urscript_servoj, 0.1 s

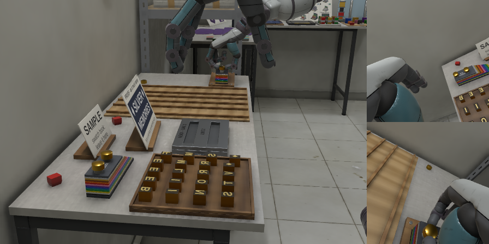R joints 101 86 -92 118 49 -51 60, 633 -478 64, 0 2 -100, 98 -19 0, 8, tips 23 37 133, 26 76 135, 9 55 80. L joints 61 95 -24 127 72 -70 50, 580 468 292, 0 0 -100, -98 -20 0, 119, tips 22 14 152, 30 -130 154, 6 -130 154. Torso joints 441. Base. Camera 545 1114 415, 14 -93 -34, -99 -15 0
servoj([1.7678, 1.4960, -1.5993, 2.0590, 0.8503, -0.8937, 1.0453]) # right
rq_move(237) # right
set_thumb([0.023, 0.037, 0.133]) # right
set_index([0.026, 0.076, 0.135]) # right
set_middle([0.009, 0.055, 0.080]) # right
servoj([1.0599, 1.6602, -0.4123, 2.2155, 1.2621, -1.2294, 0.8704]) # left
rq_move(0) # left
set_thumb([0.022, 0.014, 0.152]) # left
set_index([0.030, -0.130, 0.154]) # left
set_middle([0.006, -0.130, 0.154]) # left
set_torso([0.441])
set_base([0.000, 0.000, 0.0000])

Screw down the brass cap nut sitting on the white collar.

servoj([1.8410, 1.4299, -1.6749, 2.1008, 0.7221, -1.1782, 1.4750]) # right
rq_move(255) # right
set_thumb([0.025, 0.045, 0.130]) # right
set_index([0.028, 0.069, 0.132]) # right
servoj([1.0596, 1.6607, -0.4132, 2.2142, 1.2628, -1.2274, 0.8695]) # left
